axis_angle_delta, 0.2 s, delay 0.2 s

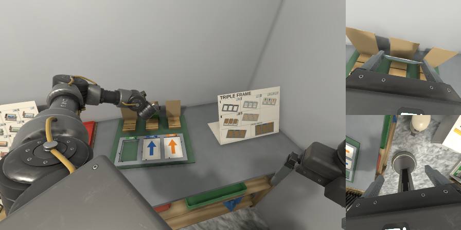R 379 -73 409, 0 0 -100, 0 -100 0, 110. L 546 634 171, 56 61 -56, 73 -68 0, 99. Head 42 41. Camera 112 57 732, 56 50 -66, 67 -74 0

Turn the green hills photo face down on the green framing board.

right position: 0.1 0.0 0.0
left position: -3.3 -3.4 -3.9; rotation: 0.72 -0.69 0.04 2.0; gripper: 9.3
